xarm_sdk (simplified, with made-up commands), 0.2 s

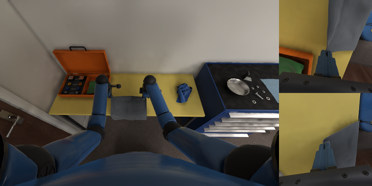R 564 -35 108, 9 12 -99, -100 1 -9, 2. L 565 228 108, 9 0 -100, -100 1 -9, 3. Base. Head 0 57. Camera 100 0 887, 54 0 -84, 0 -100 0
right.set_servo_cartesian([563.6, -35.3, 108.2, -174.6, 7.1, -89.7])
right.set_gripper_position(18)
left.set_servo_cartesian([564.9, 228.0, 108.4, -175.0, 0.1, -90.5])
left.set_gripper_position(25)
base.move(0.0, 0.0, 0.0)
head.move(0.0, 57.4)

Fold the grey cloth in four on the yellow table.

right.set_servo_cartesian([588.0, -35.0, 104.9, -174.2, 6.2, -89.7])
right.set_gripper_position(0)
left.set_servo_cartesian([589.0, 228.0, 105.2, -174.6, 0.1, -90.5])
left.set_gripper_position(50)
base.move(0.1, 0.0, 0.0)
